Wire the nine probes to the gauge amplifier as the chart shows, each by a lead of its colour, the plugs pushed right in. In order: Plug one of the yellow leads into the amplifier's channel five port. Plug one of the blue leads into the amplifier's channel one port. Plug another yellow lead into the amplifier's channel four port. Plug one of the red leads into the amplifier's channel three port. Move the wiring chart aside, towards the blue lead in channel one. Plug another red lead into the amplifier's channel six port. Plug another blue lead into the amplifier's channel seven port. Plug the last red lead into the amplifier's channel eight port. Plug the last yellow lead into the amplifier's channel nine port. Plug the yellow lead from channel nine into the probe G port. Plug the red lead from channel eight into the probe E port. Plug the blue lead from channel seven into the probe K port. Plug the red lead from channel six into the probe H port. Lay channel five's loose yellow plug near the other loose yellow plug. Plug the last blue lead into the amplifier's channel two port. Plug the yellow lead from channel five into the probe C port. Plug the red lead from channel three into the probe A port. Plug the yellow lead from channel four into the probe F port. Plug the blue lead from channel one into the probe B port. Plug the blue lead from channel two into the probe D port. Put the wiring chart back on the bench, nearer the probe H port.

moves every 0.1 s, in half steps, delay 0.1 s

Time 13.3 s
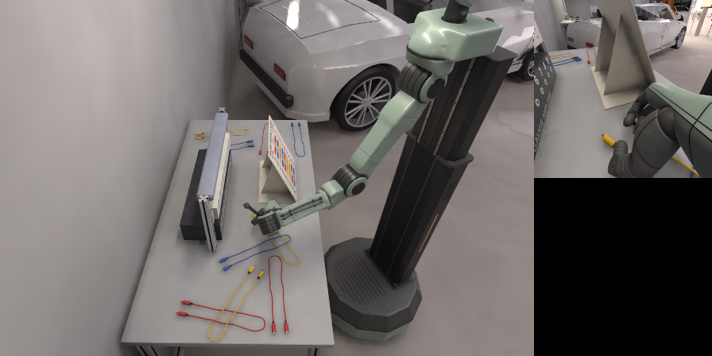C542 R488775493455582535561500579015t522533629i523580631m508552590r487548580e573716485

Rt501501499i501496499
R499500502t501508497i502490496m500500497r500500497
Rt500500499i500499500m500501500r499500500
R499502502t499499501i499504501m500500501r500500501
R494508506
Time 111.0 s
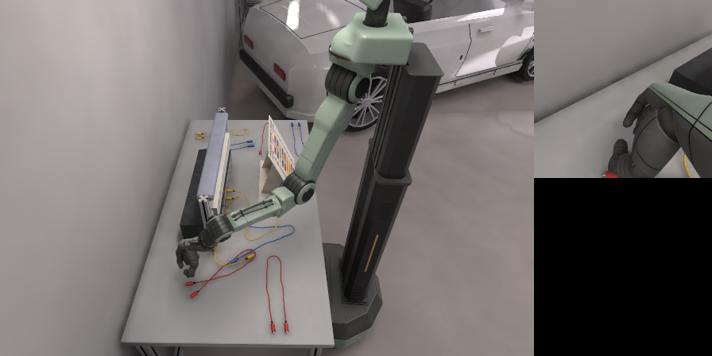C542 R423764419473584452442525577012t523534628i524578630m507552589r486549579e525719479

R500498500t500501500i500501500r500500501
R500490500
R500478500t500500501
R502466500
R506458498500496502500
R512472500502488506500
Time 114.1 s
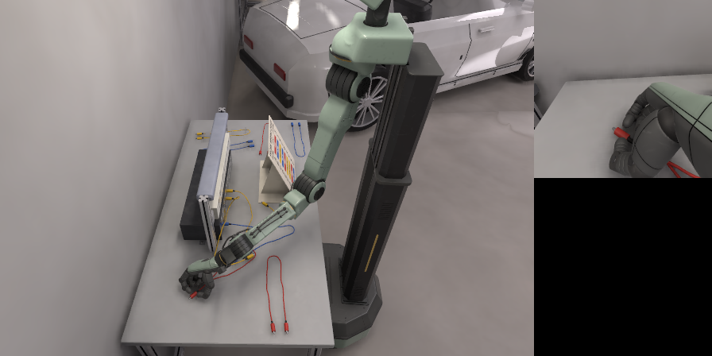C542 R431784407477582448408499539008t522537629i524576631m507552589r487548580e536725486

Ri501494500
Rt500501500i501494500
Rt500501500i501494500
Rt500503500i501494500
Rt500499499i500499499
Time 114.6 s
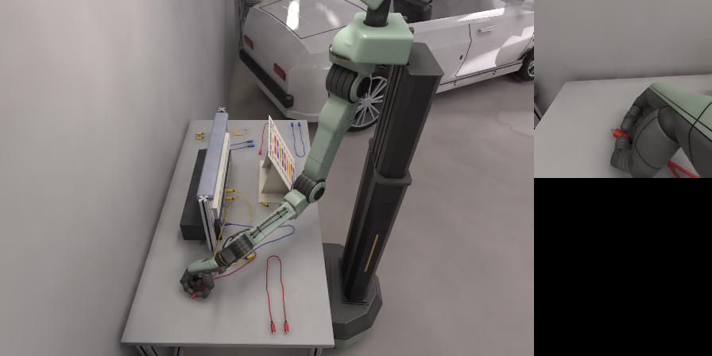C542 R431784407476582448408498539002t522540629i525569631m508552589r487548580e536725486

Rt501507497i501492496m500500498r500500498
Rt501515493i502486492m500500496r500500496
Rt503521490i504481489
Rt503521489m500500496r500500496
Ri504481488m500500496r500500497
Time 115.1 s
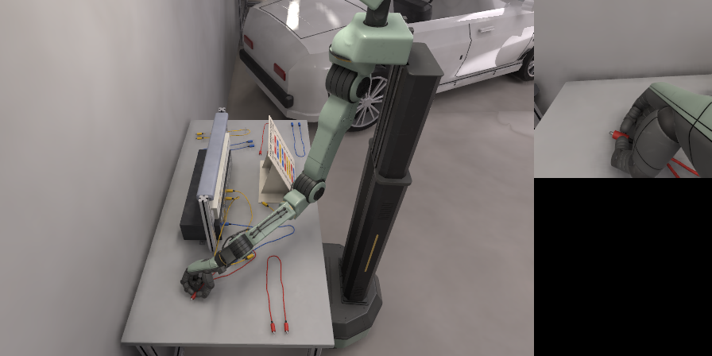C542 R431784407477582448408498539001t522539630i525567631m508553586r487549576e536725486

Rt503522488m500500496r500500497
Rm501500496r500501497
hold
Rm501500496r500501497
hold
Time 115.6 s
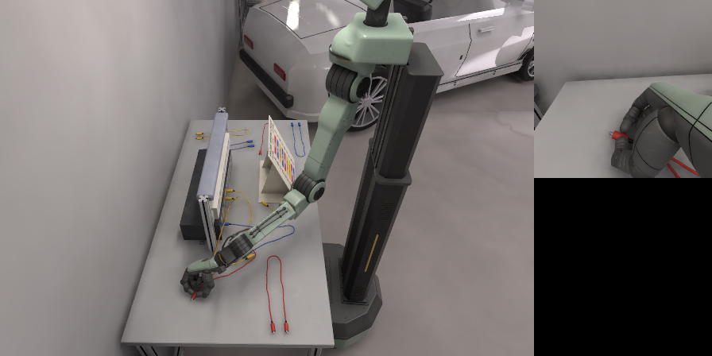C542 R431784407477582447408499539001t522539630i525566631m508553581r487550571e536725486

Rm500500497r500501497
R502512502m500501497
R502506502
R504496502r500501499
R504476504
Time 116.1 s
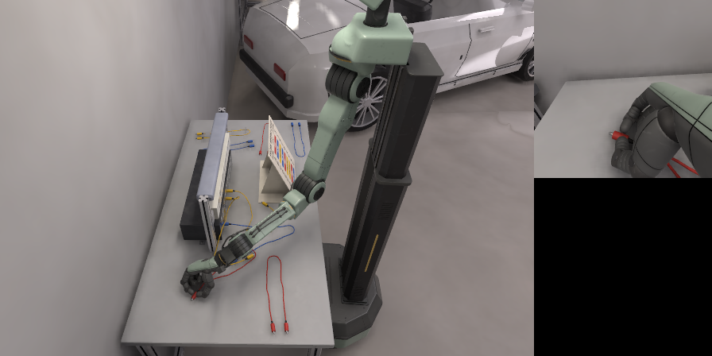C542 R431784407477582447408500539002t521539630i525566631m508554576r487551568e536725486

R502454506t504521489i503483490
R504446510t503516492i502487493m500500499r500501499
R506448510t503513494i502490495
R504462508t503515492i502488493
R502478506t503516491i502486491
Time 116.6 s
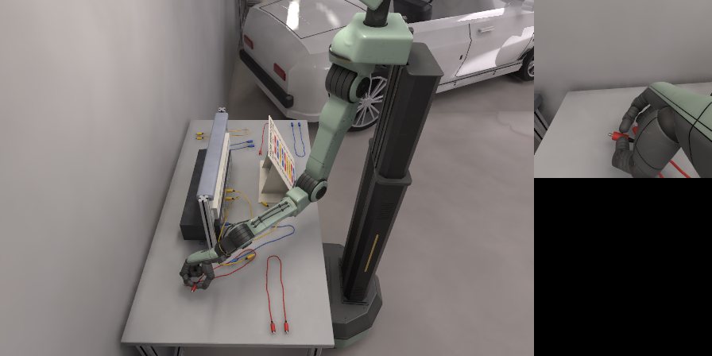C542 R432772409477582447408500539001t521540630i526566632m508554575r487552567e538726488

R500490504t502515492i501486492
Rt503512494i502490494
hold
Rt502508497i500494497m500500501
Rt502510496i501492496r500499501
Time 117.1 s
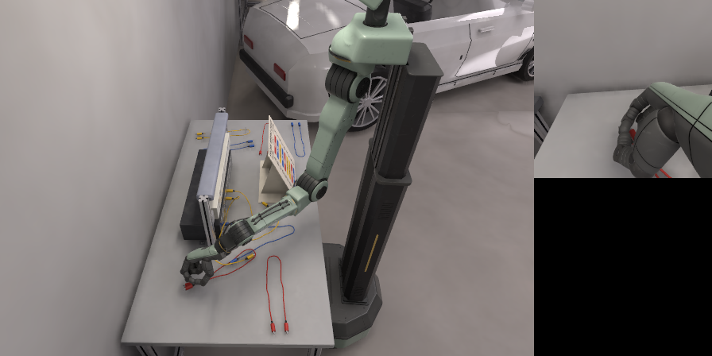C542 R432770410478582447408500539000t522546627i527560628m508554575r487552567e539726489

Rt502512495i501490495
Rt503514493i502489493
hold
R502504504t502508495i501495496m500500502r500499502
R504508508t501496501i499508500m500499508r500499506
R506516516t501488502i498517501m500497510r500496509
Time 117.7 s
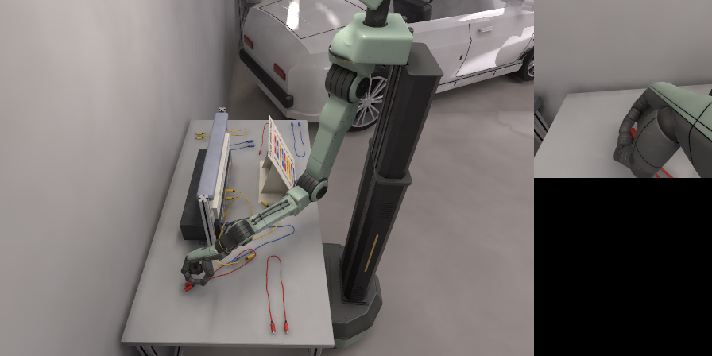C542 R433771411478582447408500539000t521547627i526561629m508554577r487551569e539726489

R508520520t501486503i498517502m500499510r500497508
R508518518t500491501r500499506
R504510512m499501504
R502504506t500499499
Rm500500501
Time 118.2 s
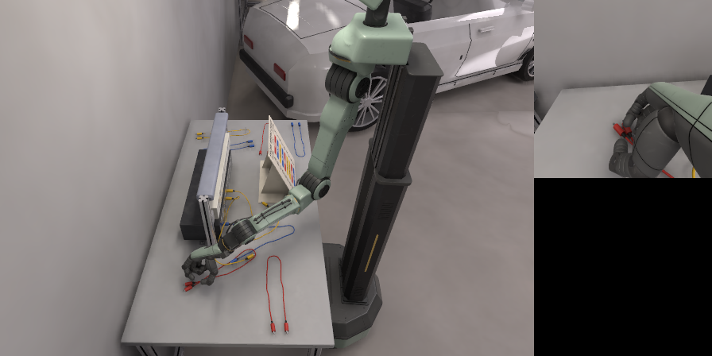C542 R434774415478582447408500539012t522534629i524579630m508552589r487548579e542728492

hold
hold
R500502500500504500500
R498502498500510500500
R496502496500516500500
R494504494500522500500
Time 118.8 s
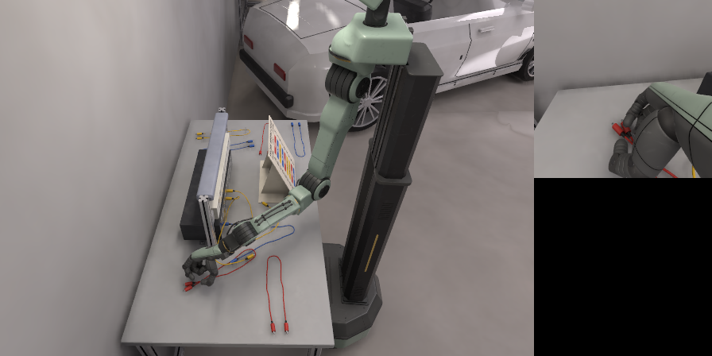C542 R434775415475582448410500544013t522534629i524579630m508552590r487548579e542727492

R494508492502528500500
R492510492502530500500
R490510490500532500500
R490510490500534500500
R490512490500532500500
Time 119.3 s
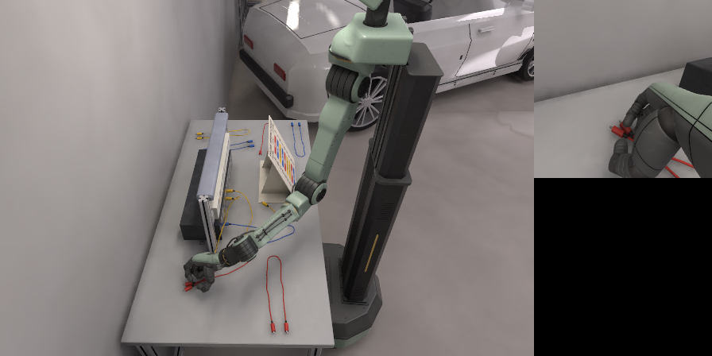C542 R431777413461582457426500567013t522534629i524579630m508552590r487548579e537724483

R490514488500530500500
R490516490502526500500
R490518490502520498500
R494520494500512498500
R496518498t500498500i499502500
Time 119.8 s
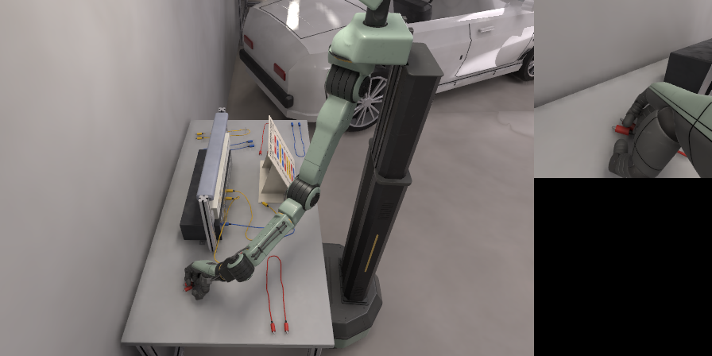C542 R428782410452582468444500583013t522534629i524579630m508552590r487548579e529717470

R498512500t500494500i499505500
Rt500491500i498512501
Rt499490502i497516504
Rt496490508i496518509
Rt497491512i495520515
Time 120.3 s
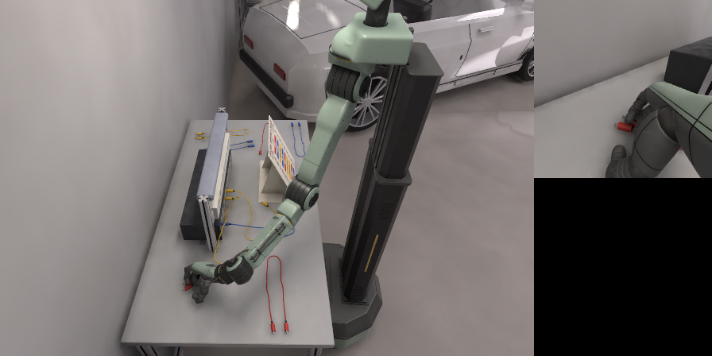C542 R427783410452582469445500584029t522523630i522590631m508552590r487548579e527716468

Ri496514511
Rt499498504i498509507
R500512504t501499501i499506503
R498514504t500499501i499504502
R498512504t500499500
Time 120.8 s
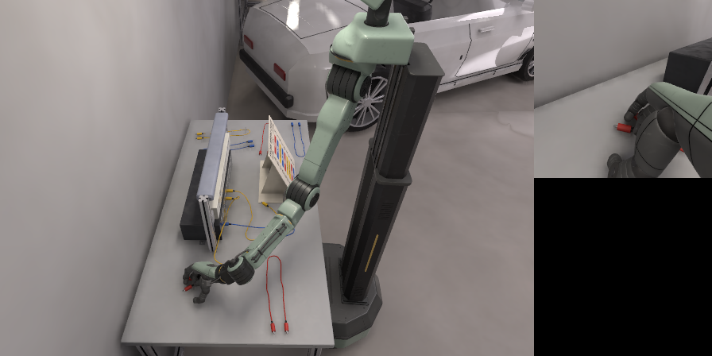C542 R428782410451581469445499584042t520516641i520602645m508552590r487548579e528716468

Ri498502500
R498510502i498502499
R498508502i498501499
R500504502t500502497i499499498
R502498504498500498500t502505491i501493492
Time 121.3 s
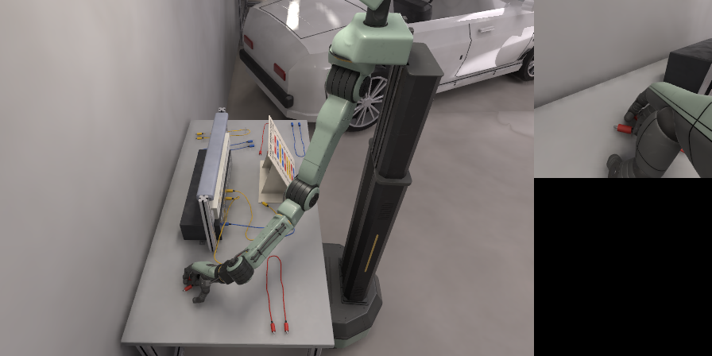C542 R427782410451582469445499584042t519516641i519601644m508552590r487548579e528716468

R502488506t503508489i503490487
R504476512t502509492i503489489
R510472520t501510496i502490494
R514476526t500508499i501490499
R514482528i500495500
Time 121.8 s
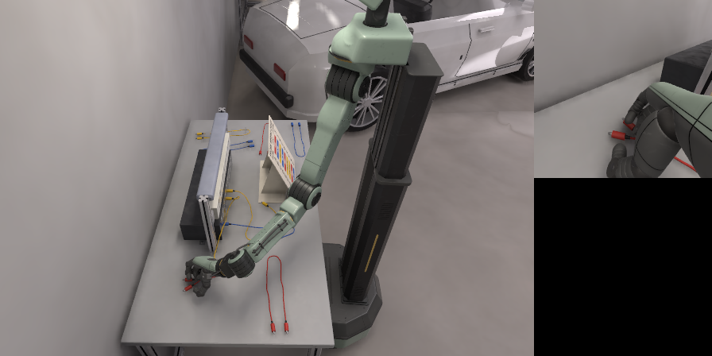C542 R429777413452582468445500584021t522529629i522585630m508552590r487548579e530719472

R512488524t500503500i500495500
R510494516t501500500
R506498508t500501500i500498500
Rt500499499i500498499
Rt500504498i501495498m500500497r500500498
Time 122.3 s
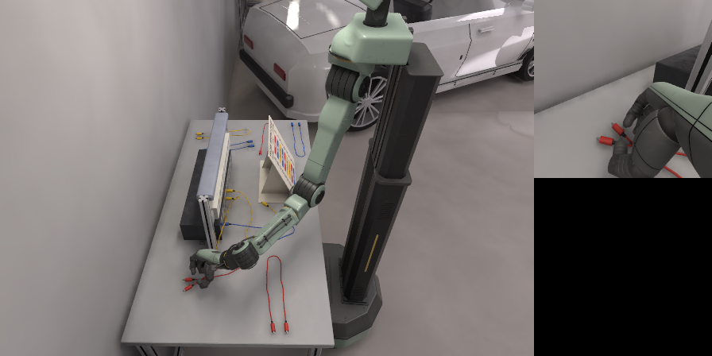C542 R432775418452582468445500584014t522533629i523579631m508552590r487548579e535722478

Rt500500499i500499500m499500500r500500501
R498500500t500503499i500498499m500500499r500500499
R492508496500498500500t500500501i499503501m500500502r500500501
R484518492500496500500
R474534486500494500500t500499501
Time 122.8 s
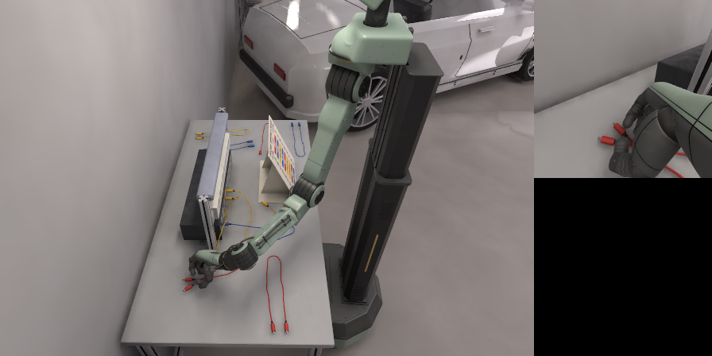C542 R430776417452582468444500583011t522535628i523577630m508552589r487548579e534722477

R468544484500492500500
R476540488500494500500
R490530496
R500520500
Rt500502500i500501502
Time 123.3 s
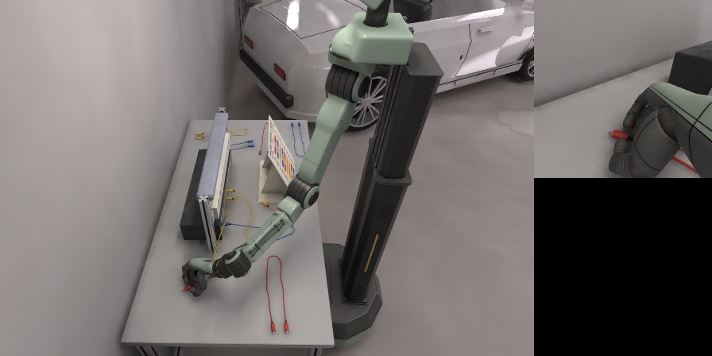C542 R425783414453581466441499580011t522534629i524577629m508552590r487548580e528718473

Rt500505500i500498502
Ri500498502
Ri499498502
Rt500502500i499498502
Ri499497501
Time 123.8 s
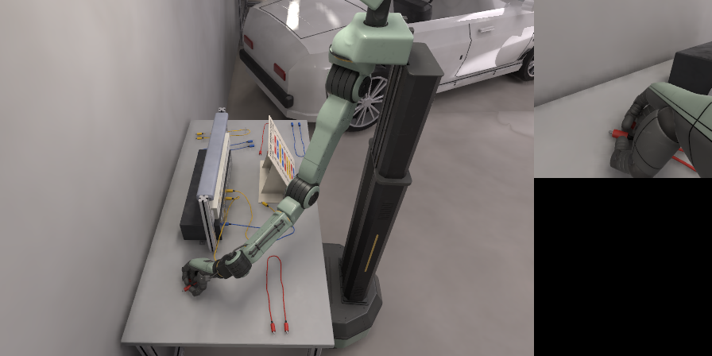C542 R425784414453582467440498580004t522539629i525573629m508552590r487548580e528718472

Rt500502500i500496501
R504518502t500504500i500496501
Rt500504500i500496501
Rt500504500i500496500
Rt500502498i500497498m500500499
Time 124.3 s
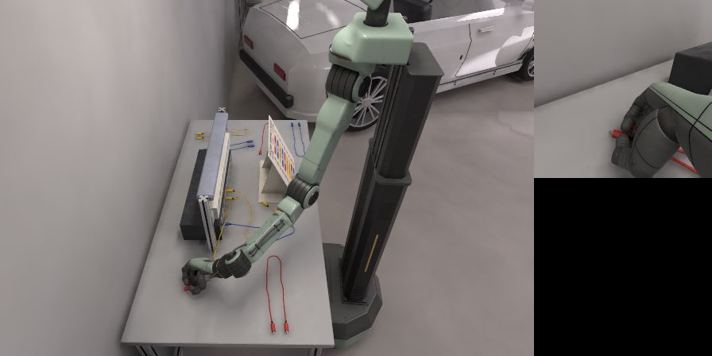C542 R424783414453581467440498580000t522543629i525570631m508552590r487548580e528718472

Rt501510495i501490495m500500497r500501497
Rt502517491i503484491m500499496r500500496
Rt502519489i503482490m500500496
Rm500500496r500500497
Rt502514493i502490497m500500496r500500497
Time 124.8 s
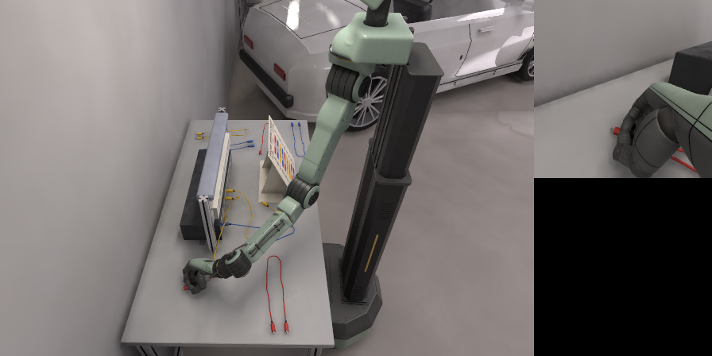C542 R425784414453581466440499580000t523548626i526562626m508552585r487548576e528718472

Rt501511495i501492498m500500496r500500497
Rt501507497i501495499m500500496r500501497
Rt500505498i500497500m500501497
Rt500503500i500499502m500501499
Rt499500501i499501503m500500502r500500501
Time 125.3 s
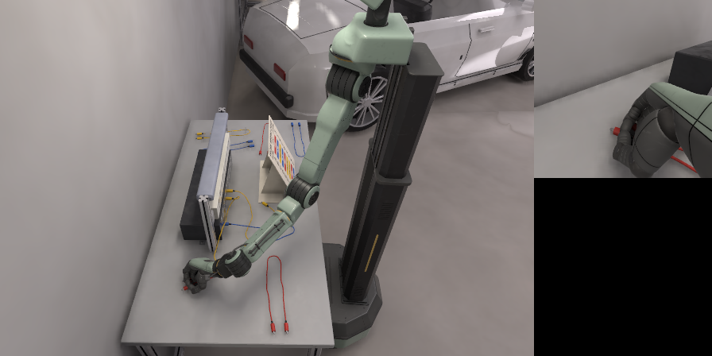C542 R425783414453581466441499580000t523548626i526562626m508553579r487550571e528718472

R502518502m500500504r500500503
R502516502t500502499m500500504
R502510502i500500502
R498502498500500500500t501504499
Rt501504498i500499501
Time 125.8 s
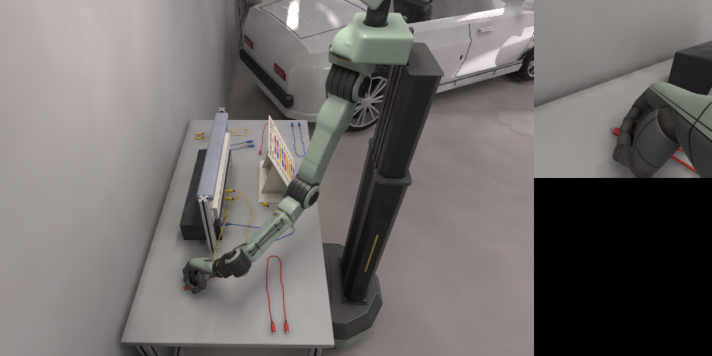C542 R425783414453582466441500580000t522547628i526562627m508553584r487550574e528718473

Rt501505498i500498500m500500499
Rt500506497i500497499r500500499
Rt501506497i501496499
Rt501507497m500500499
hold
R502502502t501506497
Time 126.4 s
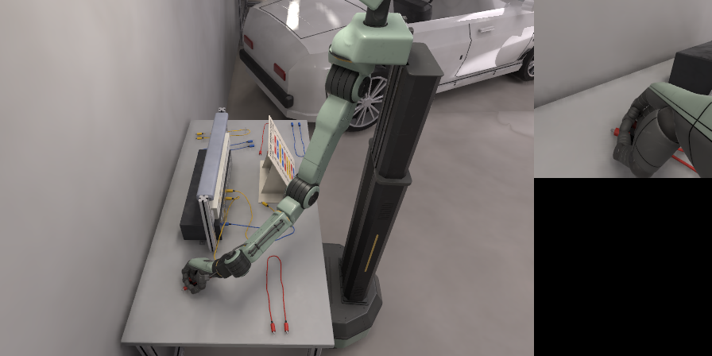C542 R424783414453581466441499580000t523548628i526562628m508553582r487550573e528718473

R508496506t500500499i499502500m500500502r500500502
R516486512t500491501i498511502m500500505r500499505
R524470520500500498500t500486502i498516502m500500507r500499506
R528462524i498513502m500499504
R524472520t500493500m500500502
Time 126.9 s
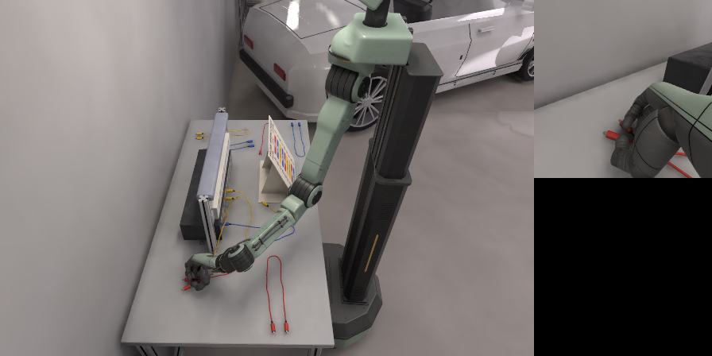C542 R428778417454582466441500580007t523538629i524575630m508552588r487549579e532721477

R516484512t500498499m500500501
hold
hold
hold
R500498500
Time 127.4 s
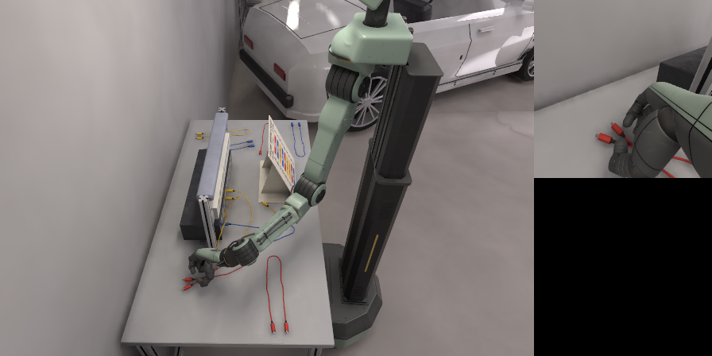C542 R431775419454582466441500580012t522534628i523579631m508552590r487549580e536723480

hold
hold
R498502498500504500500
R494504496500508500500
R490508494500512500500
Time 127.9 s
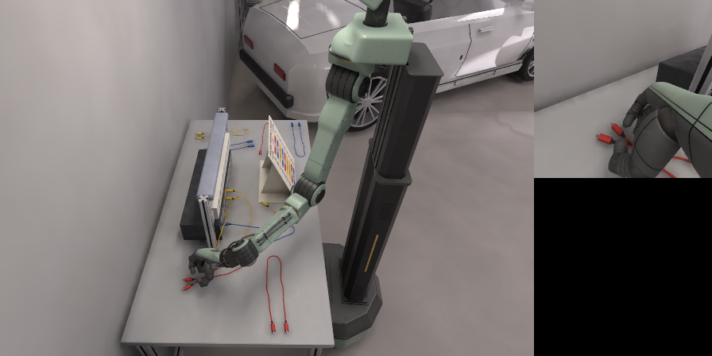C542 R431775419453582467442500582012t522534628i523579631m508552590r487549580e535723480

R488514490500518500500
R482518486500524500500
R478522486500524498500
R480526486502520498500
R482528490502516500500
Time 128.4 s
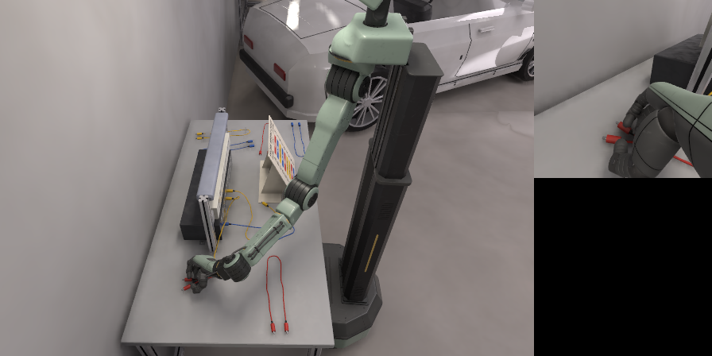C542 R426780416448582476459500591012t522534628i523579631m508552590r487549580e527716468

R488524494500510500500
R496522498
R500520502
R500520504t500501500i499501502
Rt500504500i500498502
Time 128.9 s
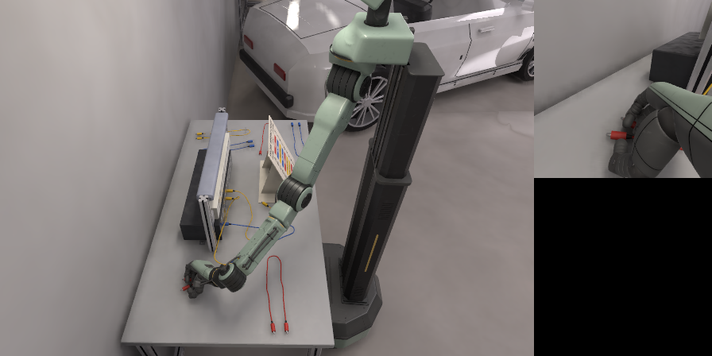C542 R424784415445581480465499593011t522534628i524576629m508552590r487549580e520707459

Rt500505500i500498502
Ri499498502
Rt500503500i499498502
Ri499498502
Rt499502500i499498502
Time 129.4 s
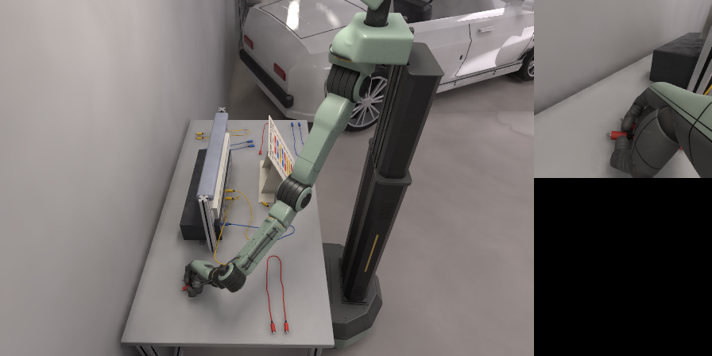C542 R423784415446582481464498593002t523540629i525569628m508552590r487549580e519707459

Rt500504500i500498502
Rt500504500i500498502
Rt501506497i500497499m500500499r500500499
R502520502t501513493i501490495m500500496r500500497
Rt503520489i503484491r500500496
